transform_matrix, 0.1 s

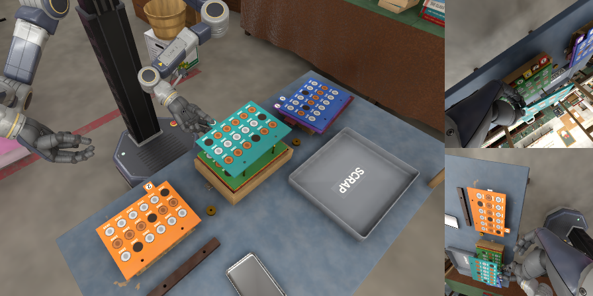R 536 -353 213, 49 85 -20, -10 -18 -98, 19, tips 15 30 124, 24 64 125, 6 64 125, -10 40 66, -22 40 59. L 609 -31 123, 96 16 23, -22 -9 97, 0, tips 15 -40 124, 25 -53 125, 6 -54 124, -10 -42 56, -22 -42 51. Base. Camera 1068 -374 727, -48 40 -79, 66 75 -2
right matrix: 0.869 -0.100 0.485 0.536 -0.495 -0.176 0.851 -0.353 0.000 -0.979 -0.203 0.213; gripper: 0.019; thumb: 0.015 0.030 0.124; index: 0.024 0.064 0.125; middle: 0.006 0.064 0.125; ring: -0.010 0.040 0.066; little: -0.022 0.040 0.059
left matrix: -0.180 -0.216 0.959 0.609 0.982 -0.091 0.164 -0.031 0.052 0.972 0.229 0.123; gripper: 0.000; thumb: 0.015 -0.040 0.124; index: 0.025 -0.053 0.125; middle: 0.006 -0.054 0.124; ring: -0.010 -0.042 0.056; little: -0.022 -0.042 0.051
base: 0.000 0.000 0.000

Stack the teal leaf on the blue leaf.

right matrix: 0.869 -0.101 0.485 0.536 -0.495 -0.177 0.850 -0.353 0.000 -0.979 -0.204 0.213; thumb: 0.015 0.029 0.124; index: 0.024 0.065 0.125; middle: 0.007 0.064 0.125
left matrix: -0.182 -0.222 0.958 0.609 0.982 -0.092 0.165 -0.031 0.051 0.971 0.235 0.124; thumb: 0.023 -0.086 0.093; index: 0.018 -0.032 0.113; middle: 0.004 -0.033 0.111; ring: -0.011 -0.042 0.057; little: -0.021 -0.041 0.052
